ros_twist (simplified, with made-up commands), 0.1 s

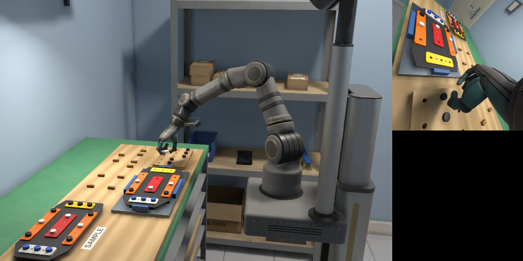R 487 -115 68, 0 0 -100, 71 70 1, 9, tips 14 24 90, 15 55 91, 5 37 62. Base. Camera 155 1283 608, 15 -94 -30, -99 -16 1

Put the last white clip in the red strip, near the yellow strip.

twist: {linear: {x: 0.061, y: -0.216, z: -0.018}, angular: {x: 0.00, y: 0.00, z: 0.00}}
gripper: {position: 0.009}
thumb: {thumb_x: 0.000, thumb_y: 0.000, thumb_z: 0.000}
index: {index_x: 0.000, index_y: 0.000, index_z: 0.000}
middle: {middle_x: 0.000, middle_y: 0.000, middle_z: 0.000}
cmd_vel: {linear: {x: 0.000, y: 0.000}, angular: {z: 0.00}}
